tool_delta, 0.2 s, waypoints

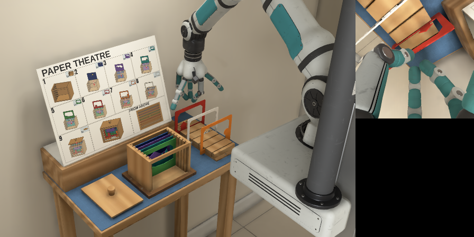R 59 802 1455, -1 100 0, -64 -1 76, 14, tips 0 -15 146, 112 -36 129, 9 12 146, -9 12 147, -112 -36 129. Base. Camera 1757, 1 52 85, 100 -1 0

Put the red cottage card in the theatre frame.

R496503525499500501501i500500500m500500500r500500500l500500500 B500500500
